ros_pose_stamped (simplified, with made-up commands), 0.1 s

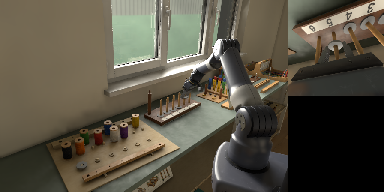R 445 -549 100, 41 -17 -90, 38 92 0, 43. Base. Camera 160 793 649, 37 -85 -38, -91 -40 1
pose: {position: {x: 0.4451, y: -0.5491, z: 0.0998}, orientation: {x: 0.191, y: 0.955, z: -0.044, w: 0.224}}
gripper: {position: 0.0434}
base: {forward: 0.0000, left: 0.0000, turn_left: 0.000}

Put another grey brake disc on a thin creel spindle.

pose: {position: {x: 0.4448, y: -0.5486, z: 0.0638}, orientation: {x: 0.191, y: 0.955, z: -0.045, w: 0.224}}
gripper: {position: 0.0335}
